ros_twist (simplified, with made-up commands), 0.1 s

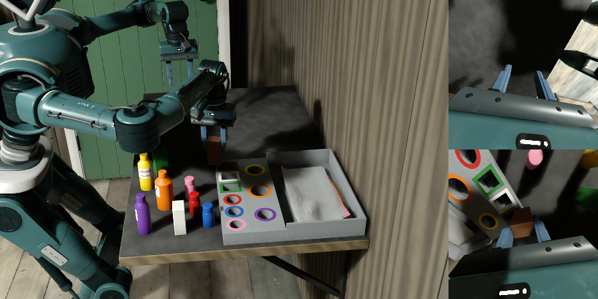R 484 -150 925, 0 1 -100, -95 32 1, 38. L 407 128 1005, 0 0 -100, -100 -4 0, 49. Base. Camera 405 -1355 1608, 7 86 -50, 99 -10 -3

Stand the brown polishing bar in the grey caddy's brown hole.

right_twist: {linear: {x: 0.085, y: 0.016, z: -0.010}, angular: {x: 0.00, y: 0.02, z: 0.68}}
right_gripper: {position: 0.033}
left_twist: {linear: {x: 0.000, y: 0.000, z: 0.000}, angular: {x: 0.00, y: 0.00, z: 0.00}}
left_gripper: {position: 0.049}
cmd_vel: {linear: {x: 0.000, y: 0.000}, angular: {z: 0.00}}
